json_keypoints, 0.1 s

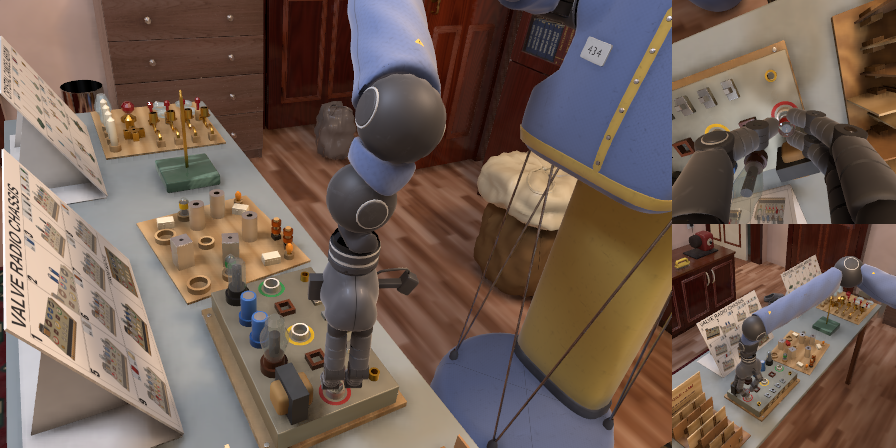R 826 208 103, 2 0 -100, 37 93 1, 7, tips 0 -16 176, 15 12 178, -15 14 178. Base. Camera 1089 617 651, -42 -72 -55, -89 46 8
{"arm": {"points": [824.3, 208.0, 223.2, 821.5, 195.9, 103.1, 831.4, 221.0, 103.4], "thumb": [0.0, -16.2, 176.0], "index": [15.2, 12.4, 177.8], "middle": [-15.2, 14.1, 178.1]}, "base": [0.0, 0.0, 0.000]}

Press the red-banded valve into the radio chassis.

{"arm": {"points": [824.0, 204.6, 218.0, 822.9, 198.8, 97.7, 830.3, 217.3, 98.4], "thumb": [0.0, 10.8, 162.0], "index": [15.2, -8.6, 167.8], "middle": [-15.2, -8.9, 167.1]}}
